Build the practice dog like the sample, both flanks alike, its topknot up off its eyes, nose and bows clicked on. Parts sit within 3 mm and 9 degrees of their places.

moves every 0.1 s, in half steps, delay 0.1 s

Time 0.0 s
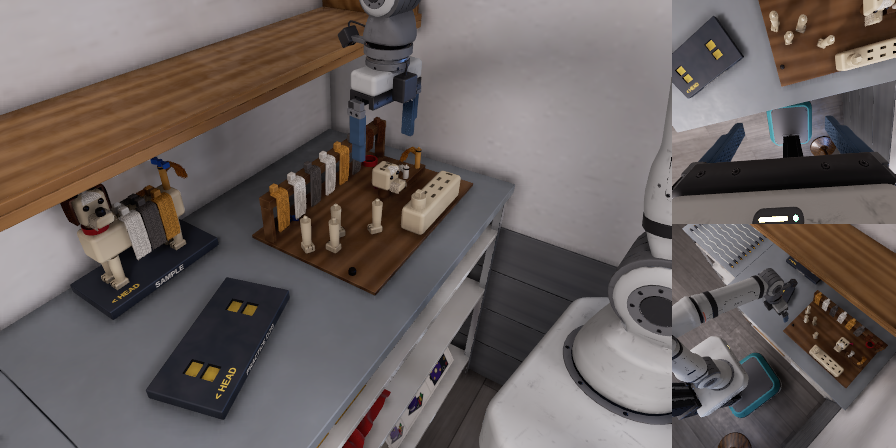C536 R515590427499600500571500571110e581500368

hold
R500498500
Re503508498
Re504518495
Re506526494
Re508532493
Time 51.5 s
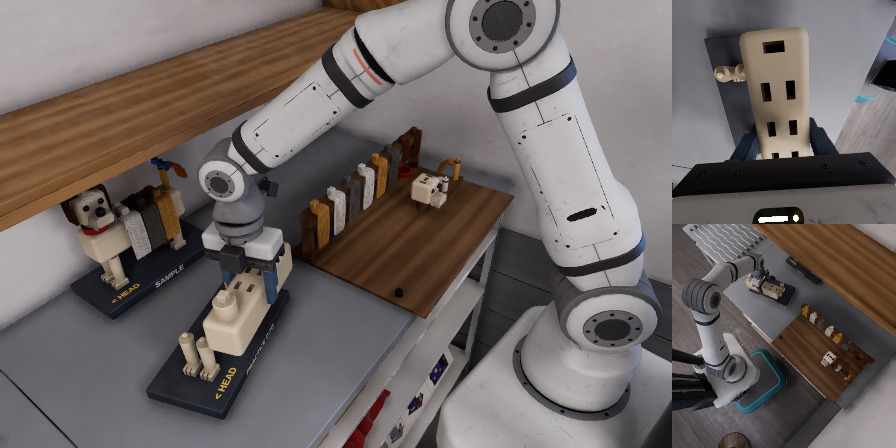C536 R460638391500600500595500470058e537527376

hold
hold
R482500506
R465502511
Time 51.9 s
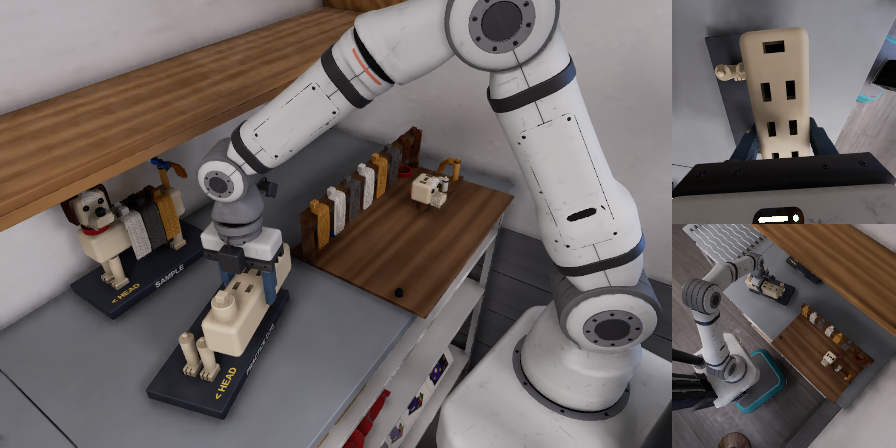C536 R460638391500600499595500470058e537527376

R452504516
R448504518
R447502517
R447504517
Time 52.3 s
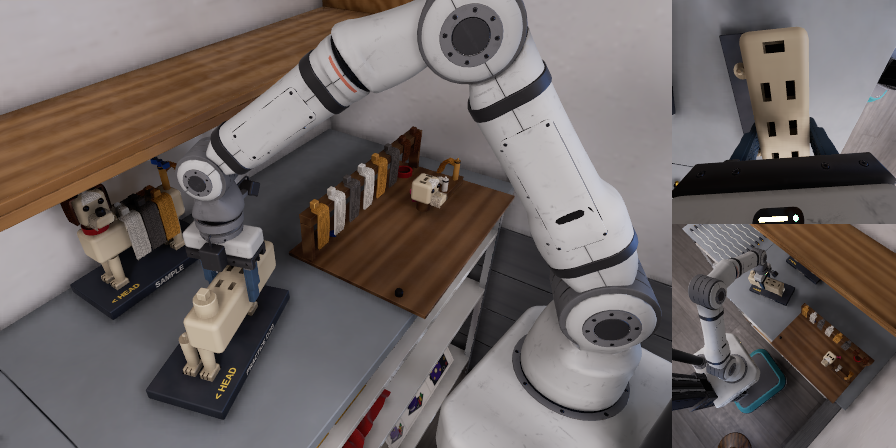C536 R452638394500600499595500470058e530531378

R461508513
R479510508
R494508501
R497508499
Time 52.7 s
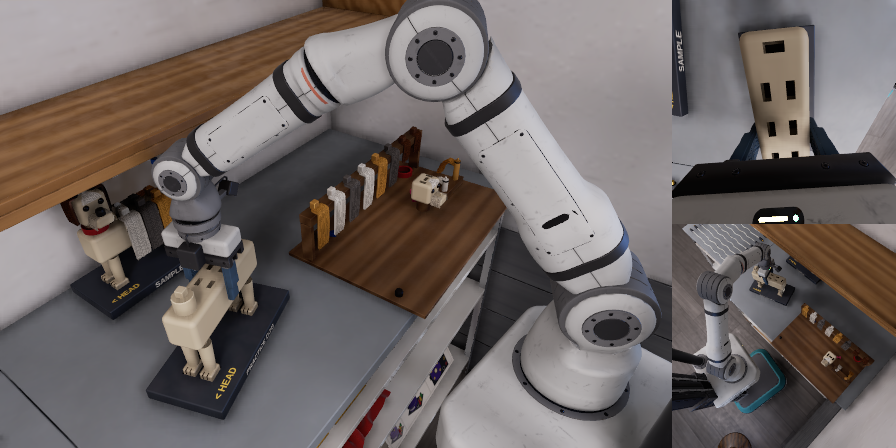C536 R444640396500600499595500470058e524536380

R500512500
R500516500
R502510499
hold
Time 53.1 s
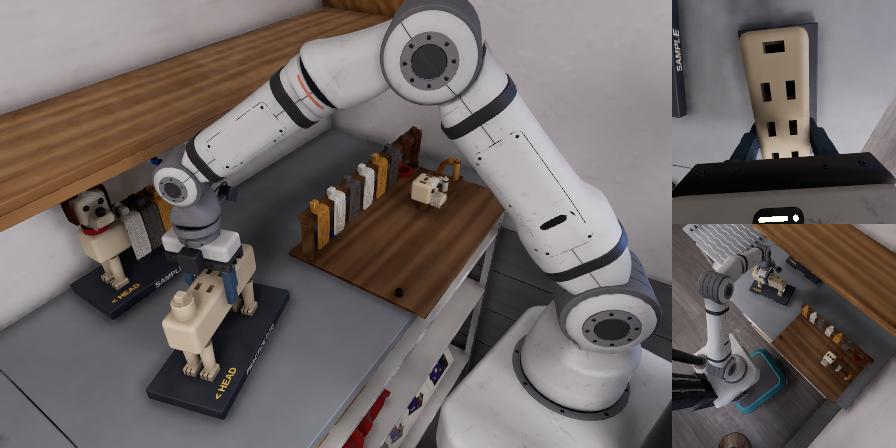C536 R443643396500600499595500470058e522537380

hold
hold
R500502500500500500510
R500502500500500500508
hold
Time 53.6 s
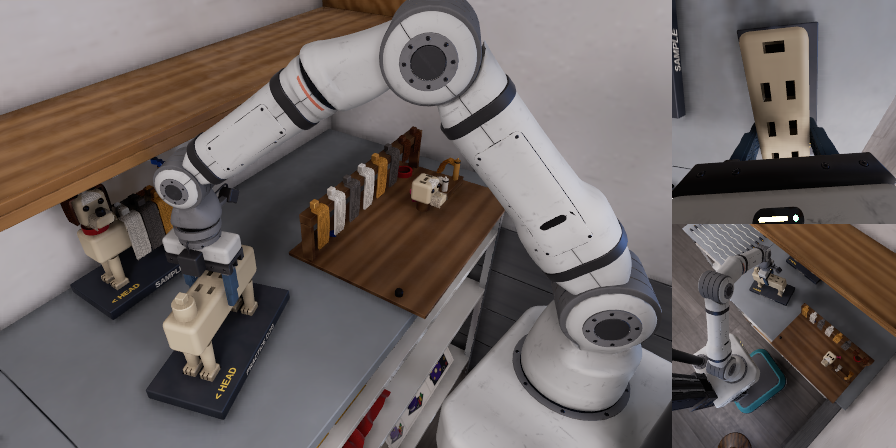C536 R444643396499600499595500470059e522537380

hold
R500488500
R500468500
R501450502
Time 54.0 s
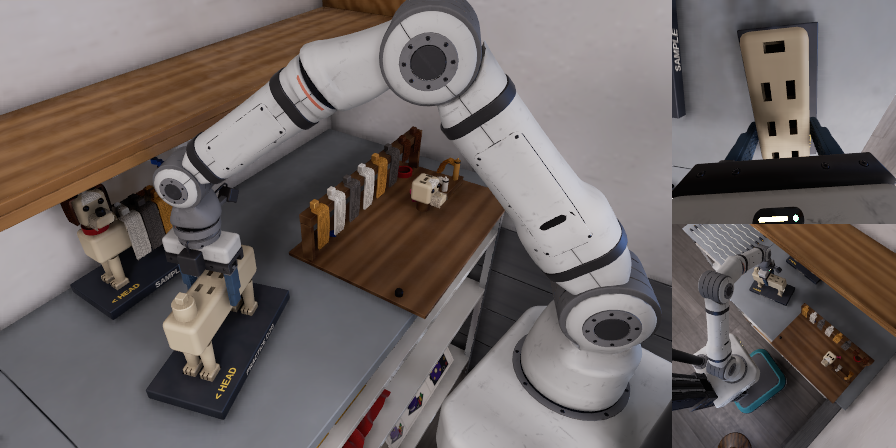C536 R443642396500600499595500470066e522537380

R504444502
R509450511500500500466
R519466528500502500500
R533478553500506500500
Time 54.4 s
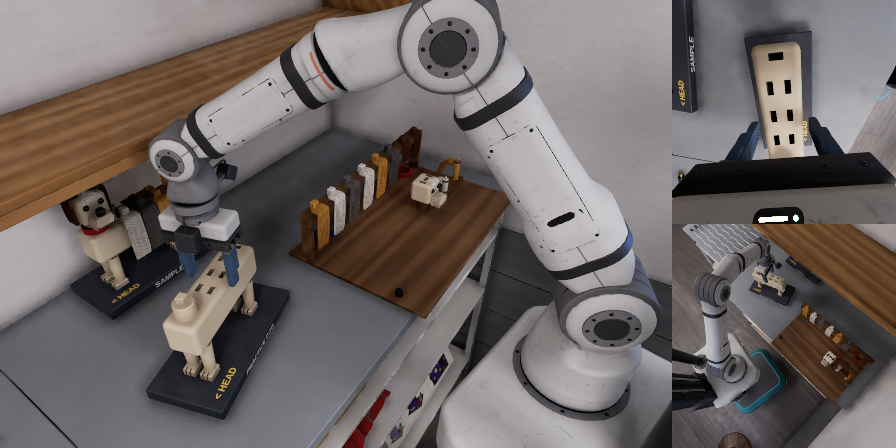C536 R445632398499600499595500470064e527534379

R549484576500508500500
R560490592501508502500
R564496599501508502500
R564500599502510499500
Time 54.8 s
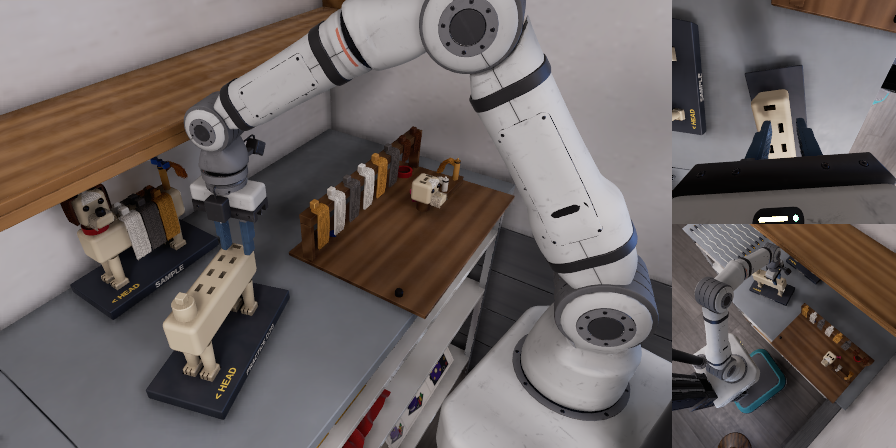C536 R455629414498600500594501465032e533530384

R564502599502510499500
R566504598500508500500
R568504597501508502500
R566504598503510501500
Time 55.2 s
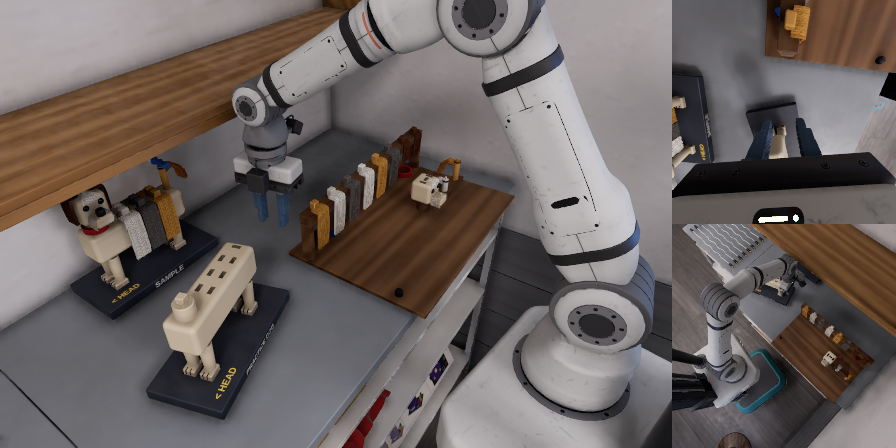C536 R468630434498600500591502459032e540529391

R566504598502510499500
R567504600502508499500
R567504600500508500500
R568502597501508502500
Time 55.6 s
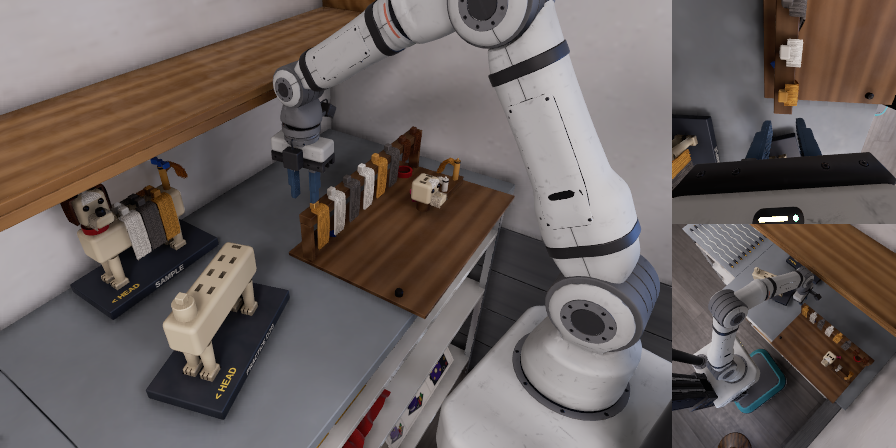C536 R481631455498600501588502453032e545529399

R567504595503510501500
R568502597503510501500
R568502597502508499500
R568502597500508500500
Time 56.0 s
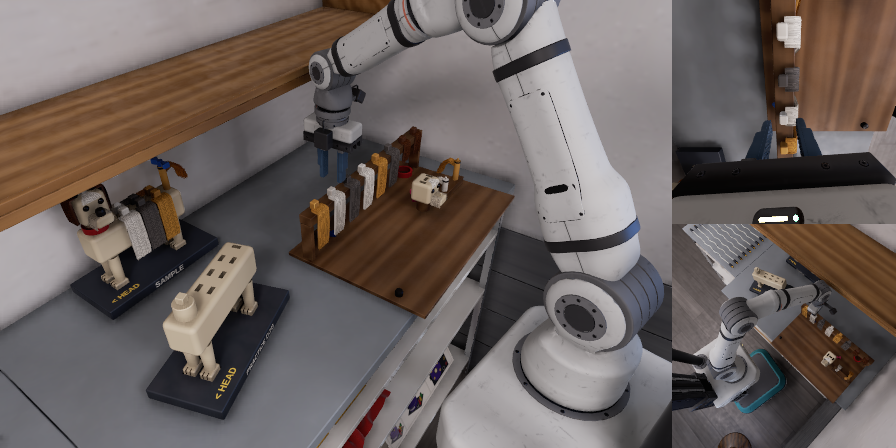C536 R495631475497600501585504448032e549531408

R566504594503508501500
R558502580503508501500
R545502562502506499500
R527502540500504500500
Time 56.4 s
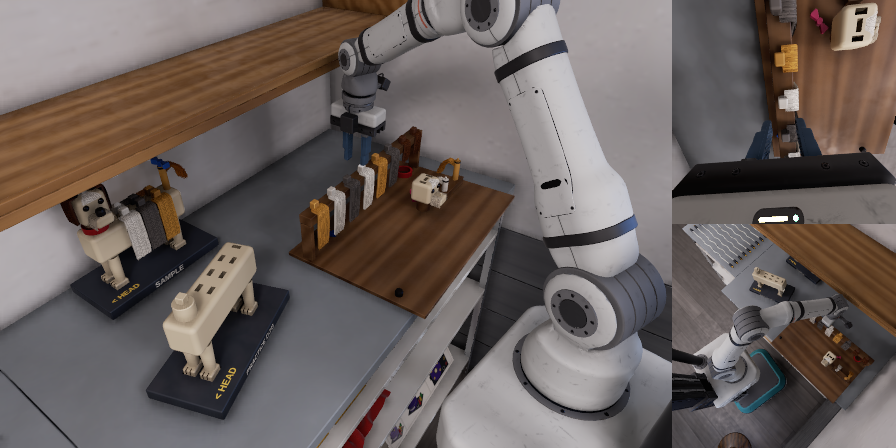C536 R507632493496600502582504443032e553535418

hold
R504498502
hold
hold
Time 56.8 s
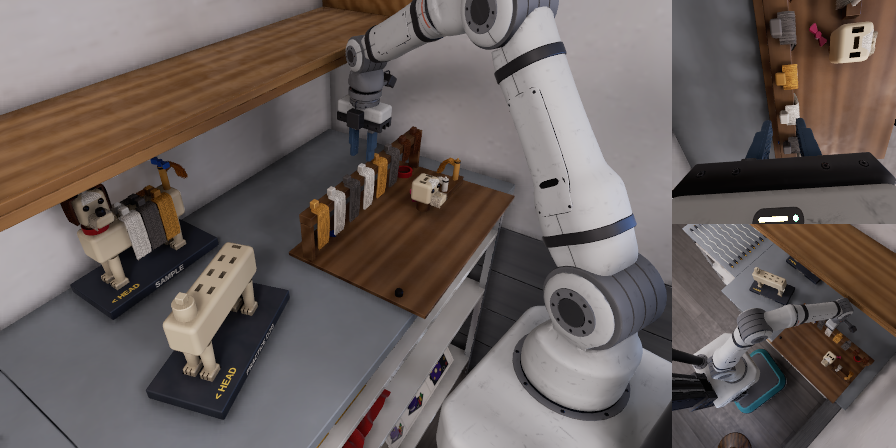C536 R510632496496600502582504442032e554536421

R499516498500500500494
R499530498
R497538499
R498534501
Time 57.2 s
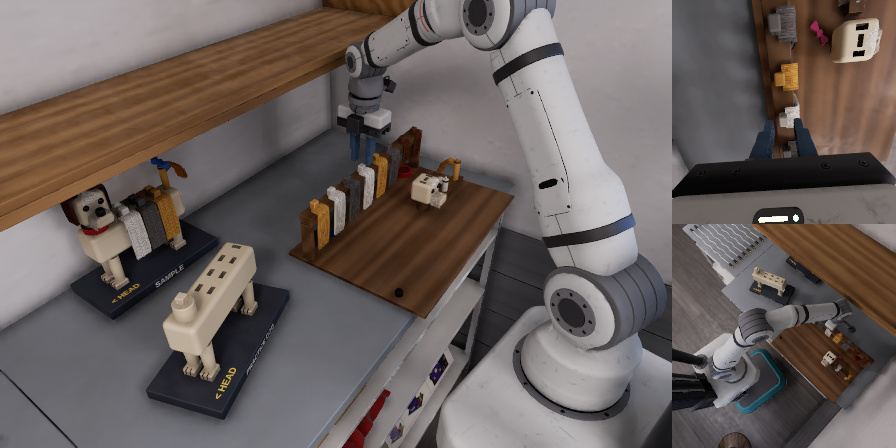C536 R509636496496600502581504442026e553537421

R498520501
hold
R500500500
R502500499502500499474
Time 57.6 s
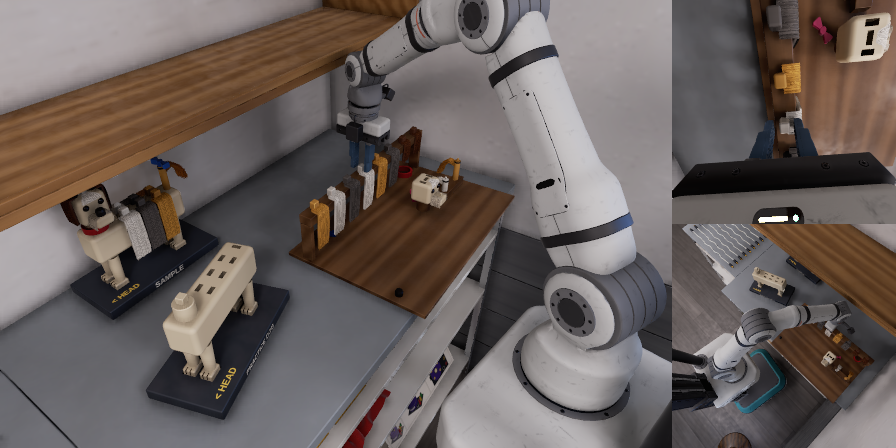C536 R509640496496600502581504442026e552538423

hold
hold
hold
hold
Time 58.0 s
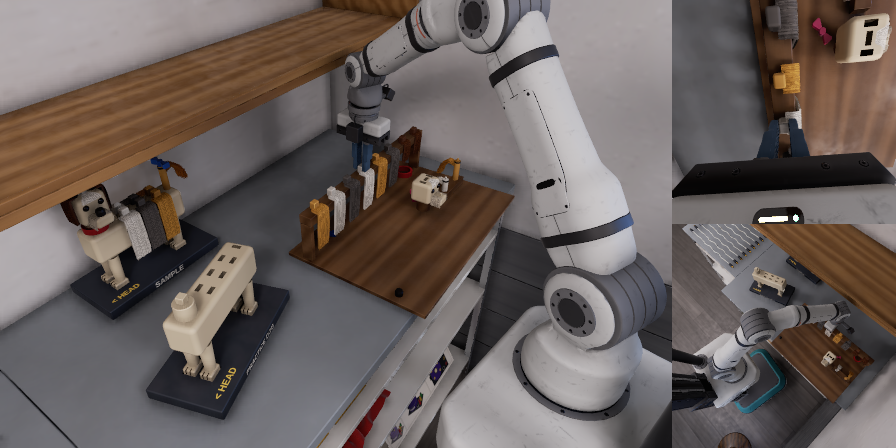C536 R509640496497600503582504442013e552538423

hold
R500484500
R502472499
R507470492502494499500
R514480480502486499500
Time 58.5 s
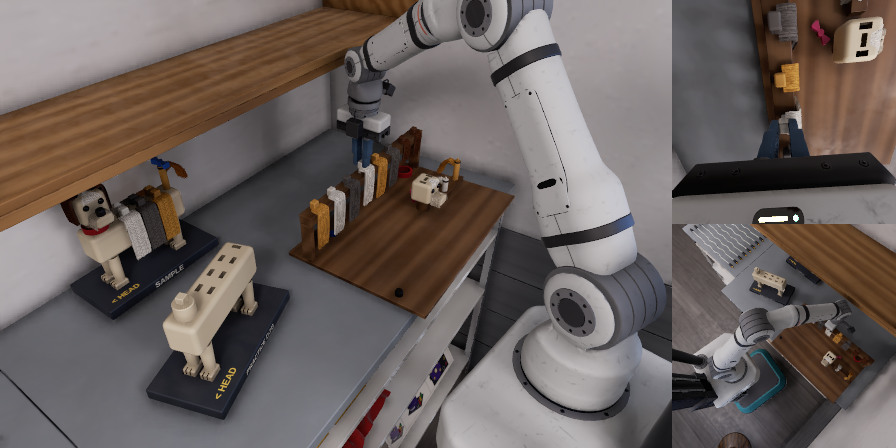C536 R510636496497600503582504442013e553537422

R514482469502476496500
R512476461501470495500
R504472456503464494500
R501470453503460494500
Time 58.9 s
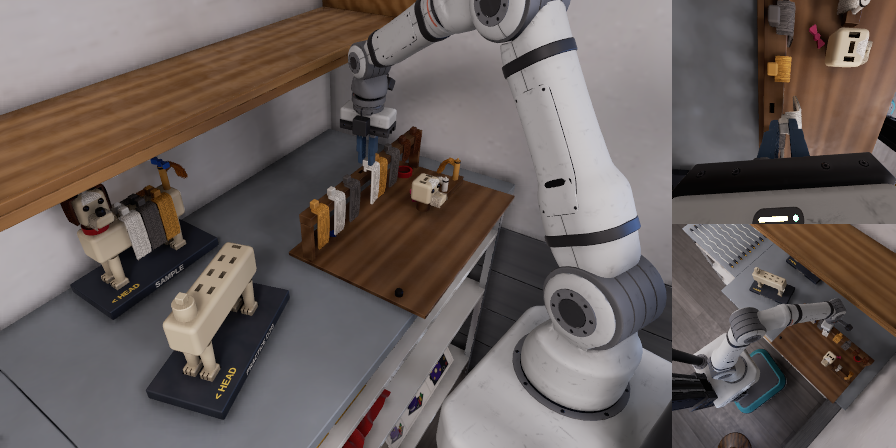C536 R512632490499600504591503458013e555533416

R495468452504460495500
R491468452502460496500
R488468451502460496500
R485468453502462496500
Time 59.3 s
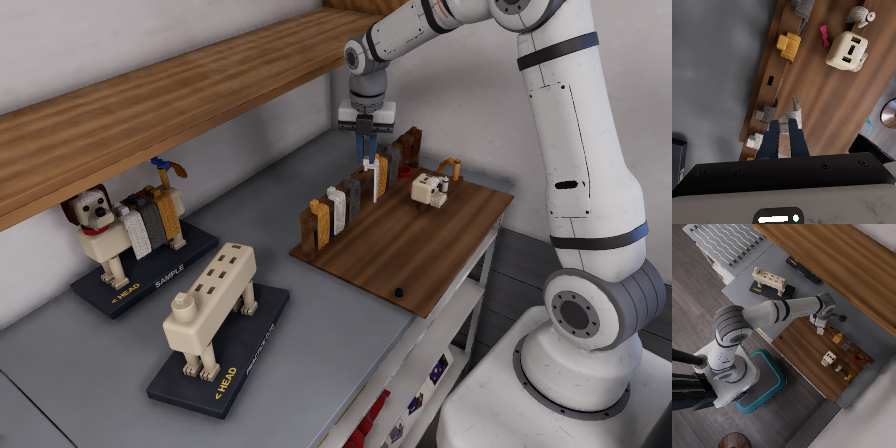C536 R511626480501600507599501485013e558527407

R481468451504462495500
R479468452504460495500
R476470451504460495500
R475470452503462498500
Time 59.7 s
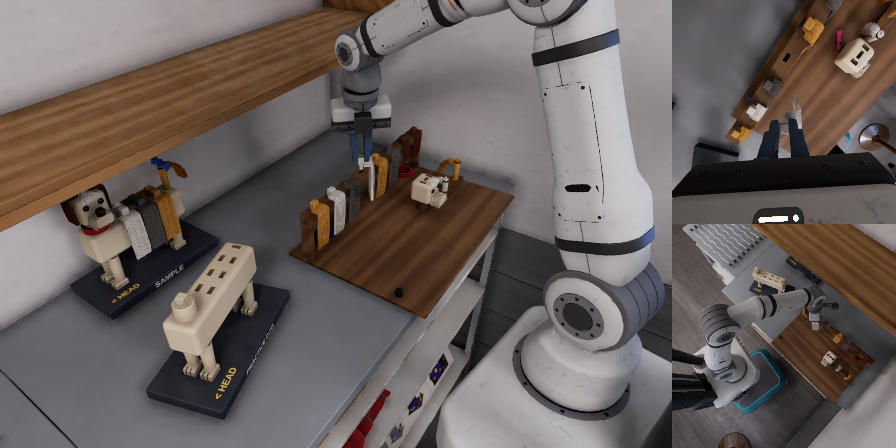C536 R507619470501599511599497513013e559523398

R472474452503462498500
R470474455505460497500
R468478456505460497500
R465478456505460497500
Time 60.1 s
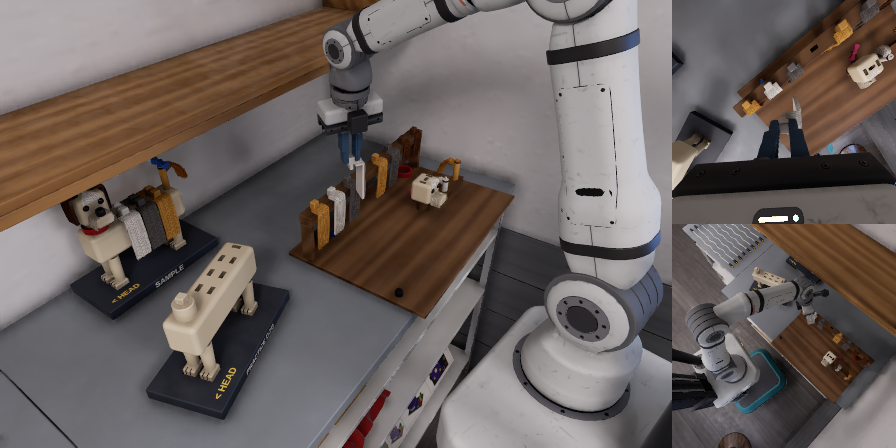C536 R501614460500599515592494540013e561520391

R463482457505462497500
R460482459505462497500
R461484460506460499500
R459486461506460499500
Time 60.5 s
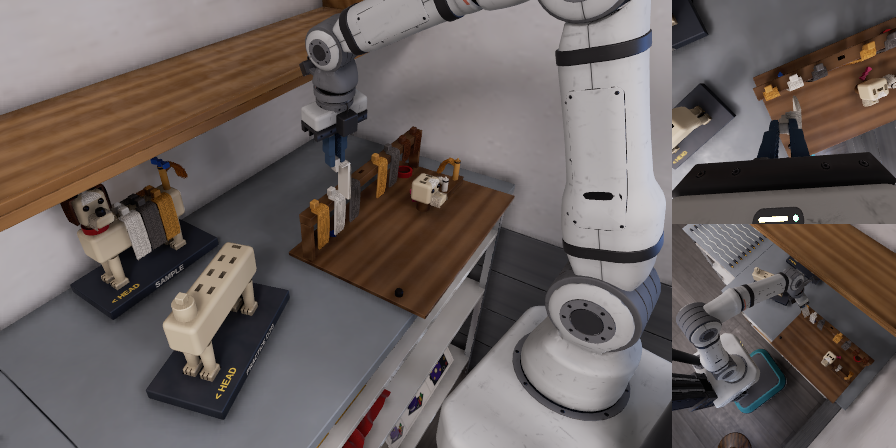C536 R494610451497598518577490563013e562519385

R458488460506462499500
R455488459505462497500
R456488461506460499500
R455490462506460499500
